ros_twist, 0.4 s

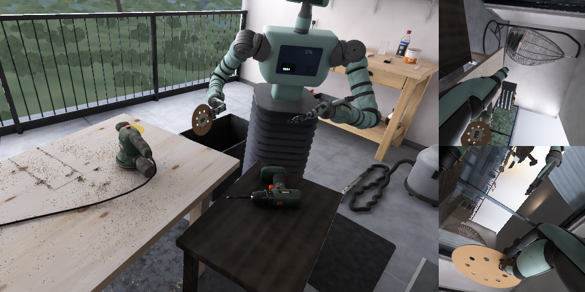R 349 -371 954, 86 -50 -9, 49 78 38, 0, tips 13 32 104, 21 39 105, 4 43 105. L 487 -66 1099, 0 -76 65, -66 49 57, 24, tips 46 -87 63, 22 -119 84, 3 -129 86. Camera 1412 -335 1434, -86 1 -51, -3 100 7

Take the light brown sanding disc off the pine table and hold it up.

right_twist: {linear: {x: 0.038, y: 0.114, z: 0.096}, angular: {x: 1.03, y: -0.61, z: 0.18}}
right_gripper: {position: 0.000}
right_thumb: {thumb_x: 0.000, thumb_y: 0.000, thumb_z: 0.000}
right_index: {index_x: 0.000, index_y: 0.000, index_z: 0.000}
right_middle: {middle_x: 0.000, middle_y: 0.000, middle_z: 0.000}
left_twist: {linear: {x: -0.003, y: -0.078, z: -0.104}, angular: {x: -0.56, y: 0.45, z: -0.30}}
left_gripper: {position: 0.024}
left_thumb: {thumb_x: 0.000, thumb_y: 0.000, thumb_z: 0.000}
left_index: {index_x: 0.000, index_y: 0.000, index_z: 0.000}
left_middle: {middle_x: 0.000, middle_y: 0.000, middle_z: 0.000}
